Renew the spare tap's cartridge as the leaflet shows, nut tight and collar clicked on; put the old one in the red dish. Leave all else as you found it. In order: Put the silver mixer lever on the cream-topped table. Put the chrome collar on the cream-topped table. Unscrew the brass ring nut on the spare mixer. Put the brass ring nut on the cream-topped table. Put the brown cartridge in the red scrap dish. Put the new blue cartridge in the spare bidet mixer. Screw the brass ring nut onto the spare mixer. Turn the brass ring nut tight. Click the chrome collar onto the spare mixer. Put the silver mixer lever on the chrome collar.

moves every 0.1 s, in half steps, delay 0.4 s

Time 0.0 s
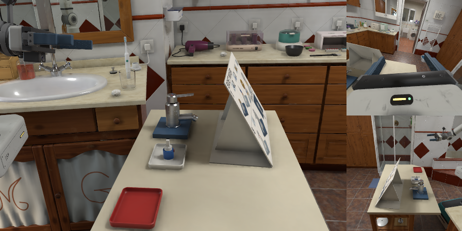C523 R452529418600506493495474404110e336470470

hold
R508502506486498504500
R521506517463492510500
R537510530438486515500
R548512539420482519500
R551514542412478519500
R551514544408474520500
R553516542408470518500
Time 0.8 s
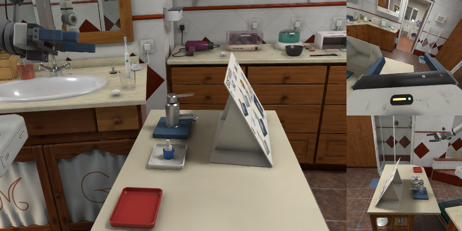C523 R457531422599512496503447415110e337470469

R553514542409468516500
R553514542410468513500
R551514542410466513500
R551514542410462513500
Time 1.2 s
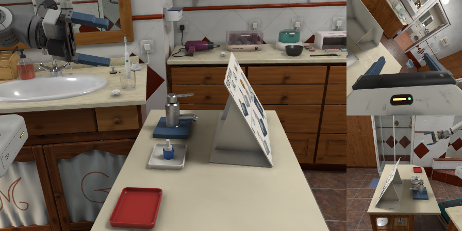C523 R466533429597524501522412458110e341470467

R551514542410460513500
R551514542412458511500
R551514542414458511500
R550514540416456510500
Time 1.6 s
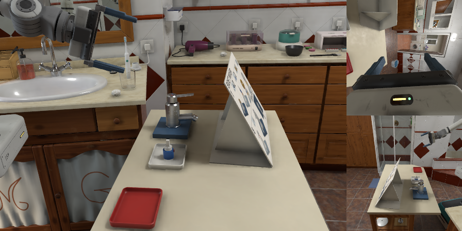C523 R477536438593536505533409524110e347471466

R550512540416452510500
R550512540418450511500
R550512539418448511500
R550512539420448509500
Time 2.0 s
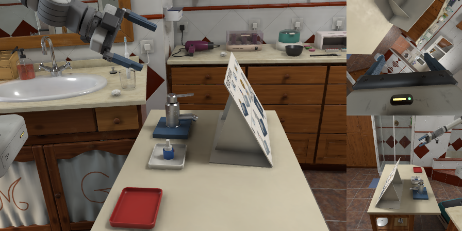C523 R487539446588547507524445580110e355472465

R550512539422446508500
R550512540422444510500
R550514540422440510500
R550514539424440510500
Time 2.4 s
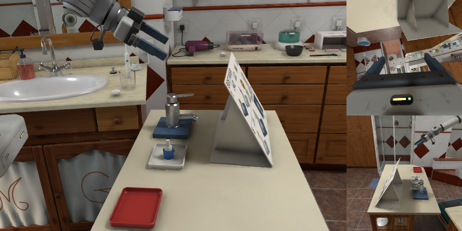C523 R499542455581559507488506599110e364474465

R550514539424438512500
R550512539426438511500
R550512539429436513500
R549512537431434512500
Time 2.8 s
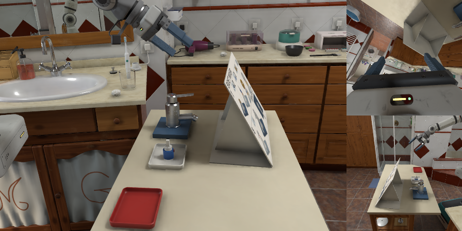C523 R508544462574567505453546575110e376478467

R550512539431432514500
R550512539433432514500
R550512539434430516500
R550512539436430517500
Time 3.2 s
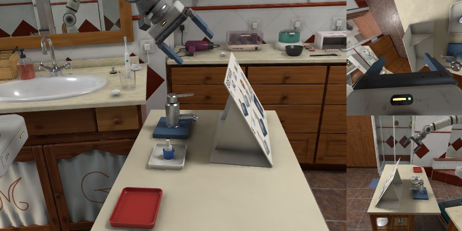C523 R518547470567575501426565517110e388484470

R550512539439428518500
R550512539441428518500
R549512537441426520500
R544510532447434518500
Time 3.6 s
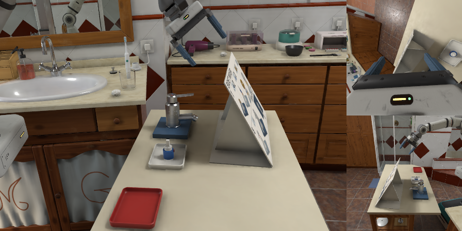C523 R529550478557582494430545445110e401494474

R536508528459446517500
R523504517474466511500
R510500508489484505500
hold
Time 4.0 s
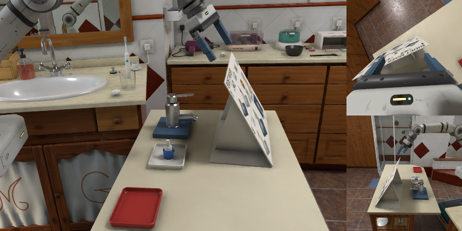C523 R537552485550586488458512410110e416510480

hold
hold
R481514515499500498500
R461528531499498496500
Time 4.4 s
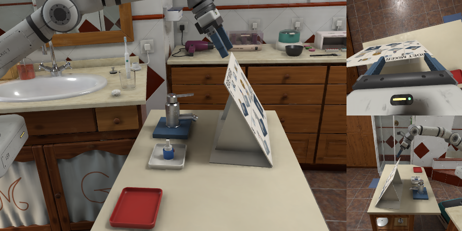C523 R540552487548587486473499404110e422519482

R437540550499496496500
R427548559499494496500
R423556562499494498500
R422556564499492498500
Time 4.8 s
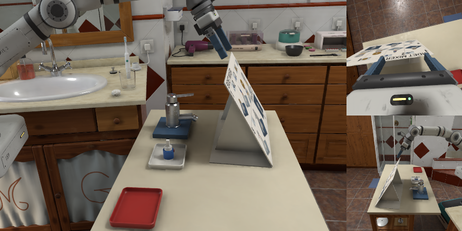C523 R537555490549586486473499404110e417511483

R422554564499492498500
R424556564499492496500
R424556564501492496500
R423556562501492498500
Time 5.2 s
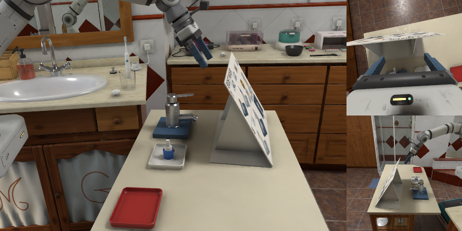C523 R522566502552585488477500403110e404498487

R423554562499492498500
R425554561499492498500
R436546554499492498500
R453534540501494498500
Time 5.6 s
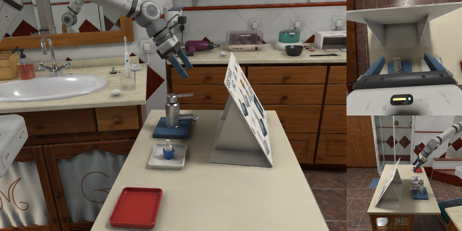C523 R507577515555583490483500401110e395492491

R475518521
R489506507500498500500
hold
hold
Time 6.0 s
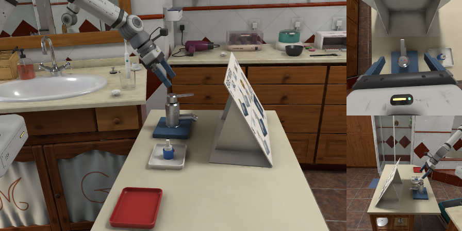C523 R494587526557582493488500401110e390489495

hold
R508522498500500500460
R514546496500500500460
R517558495500500500460
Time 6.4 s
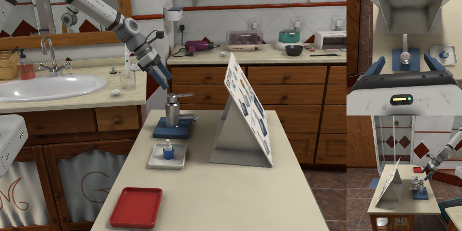C523 R493587526557582493489500401110e389489496

R517552495500500500463
R515542496
R514536498
R510522499
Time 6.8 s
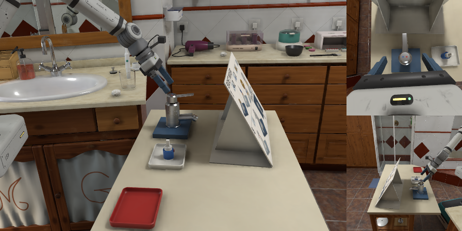C523 R496594526557582493489500401090e394492497

hold
hold
R498500501500500500467
hold
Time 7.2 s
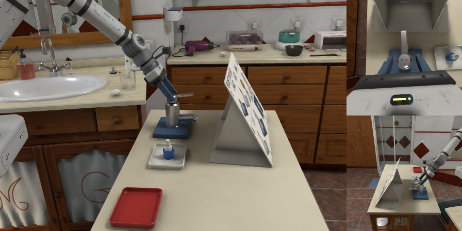C523 R498602525557582493489500401062e398497498

R500500500
hold
hold
hold
hold
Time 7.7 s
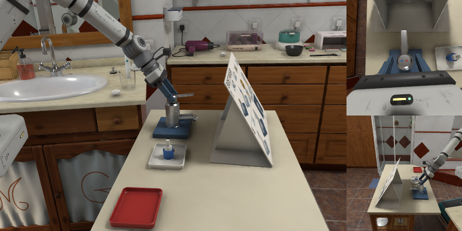C523 R498602525557582493489500401048e398497498

hold
R500474500
R499448498
R500432492500502500500
R503440479500504500500
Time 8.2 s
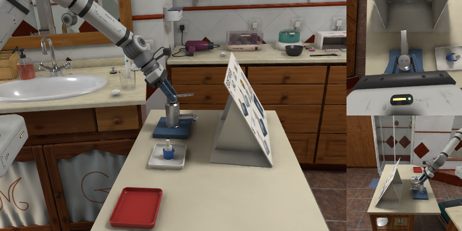C523 R499602525557582493488500401039e398497498

R507462457500508500500
R509486433500514500500
R511514410500518500500
R515528393500522500500
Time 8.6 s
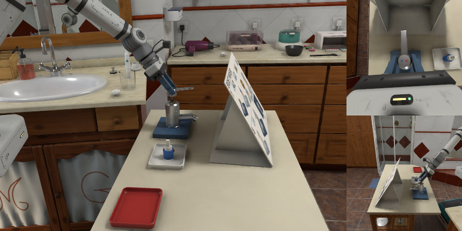C523 R498592524557582493488500401039e394493496

R516536382500524500500
R514536380500526500500
R514538382500524500500
R515536384499524498500
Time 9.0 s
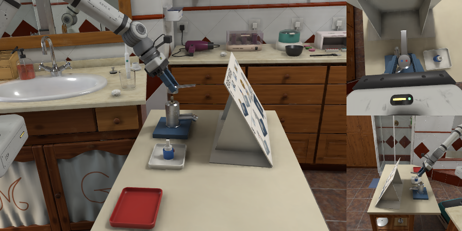C523 R501592507555582486476500403039e396492490

R516536382498524499500
R514536382498526501500
R514534382500524500500
R514536382500524500500
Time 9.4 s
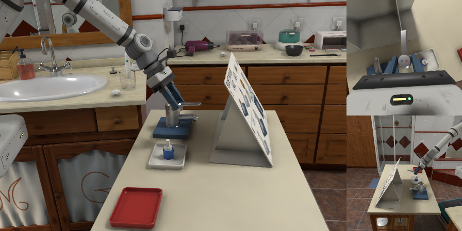C523 R504599486553582479462500408039e401495482

R515538384500522500500
R515544393500522500500
R511556408498518499500
R508568430498514499500
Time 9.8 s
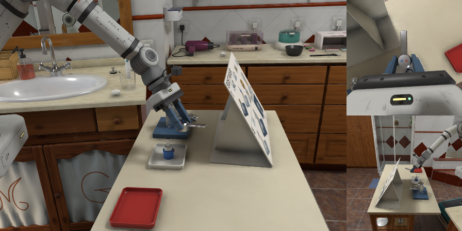C523 R507606462548582470447500415039e408499474

R505580457500510500500
R503582479
R500562494
R498538499
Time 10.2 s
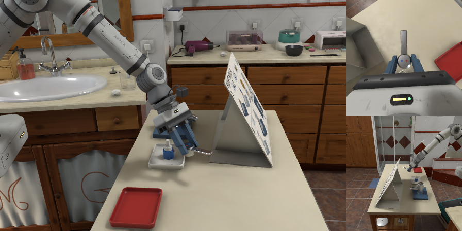C523 R509616441544582463435500424039e415508466

R498514501
hold
hold
R500500500500500500500
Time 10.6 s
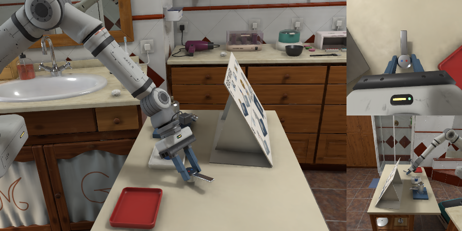C523 R510631437542582462433500426039e421516464

hold
hold
hold
hold
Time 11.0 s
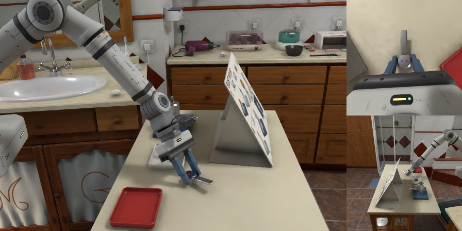C523 R510632437543582461433500426039e421516464

hold
hold
hold
R500500500500500500520
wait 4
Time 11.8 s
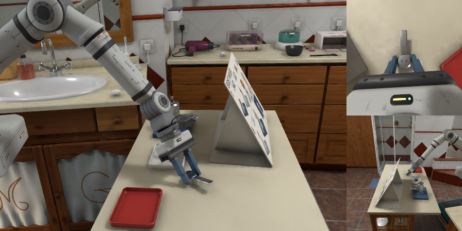C523 R510632437543582461433500426045e421516464

hold
R500472500
R499444502
R495414514500498500500
R493406529500496500500
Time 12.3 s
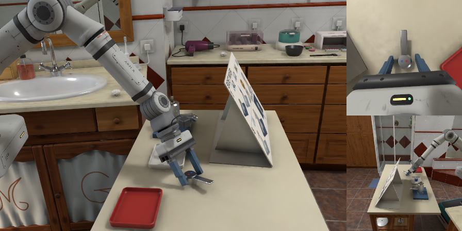C523 R510632437543582461433500426059e421516464

R491410552500492500500
R486426572500488500517
R481446592500484500500
R478462605500482500500
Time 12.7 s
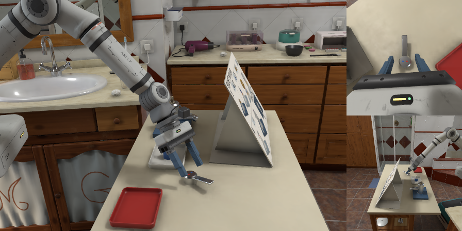C523 R509620439543582462434500425059e415507466

R478472611498480501500
R478476611500480500500
R478476611500478500500
R478476611499478498500
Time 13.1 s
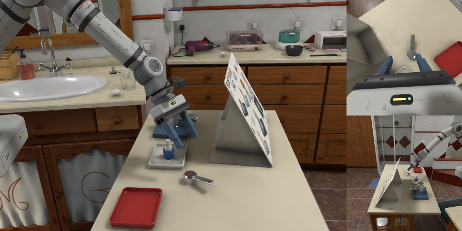C523 R506605457547582467442500419076e406498473

R478476611499478498500
R478478611500480500500
R478476611500478500500
R476478614500478500500
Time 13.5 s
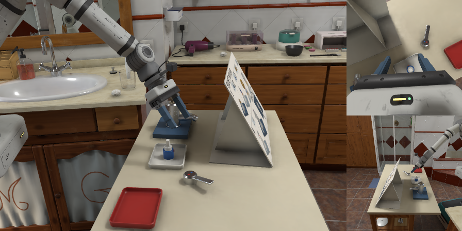C523 R502601477551581472453500412076e400494482

R476478614502478499500
R477478609502480499500
R480482596500482500500
R484492579500484500500
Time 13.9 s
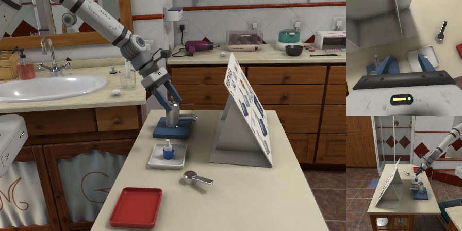C523 R498596499556581480467499406076e395491490

R489510553500490500500
R493524529502494499500
R497522511
hold
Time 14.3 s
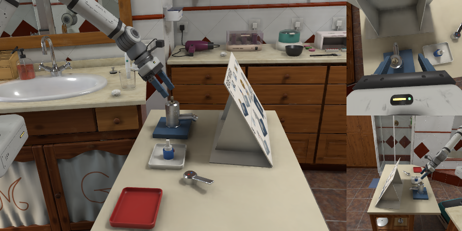C523 R493592520558580487479499402076e391491496

hold
R500500500
hold
R506512498500500500497
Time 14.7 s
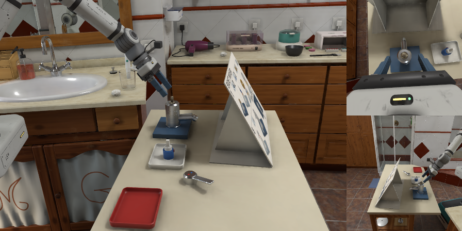C523 R492596526559580490483500401076e392492498

R514532498
R520548497
R522550496
R517544495
R515538496
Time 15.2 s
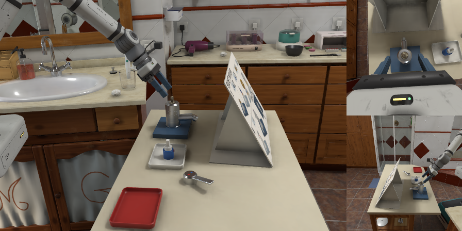C523 R493597526559580490483500401075e394494499

R514528496
hold
hold
hold
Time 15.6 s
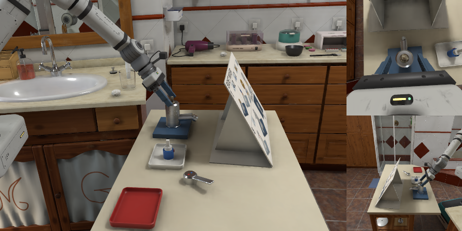C523 R497608525559580490483500401073e400499501

R499500502500500500468
hold
hold
hold
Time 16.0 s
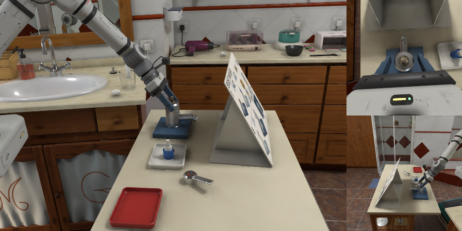C523 R498609525559580490483500401073e401500501

hold
hold
hold
hold
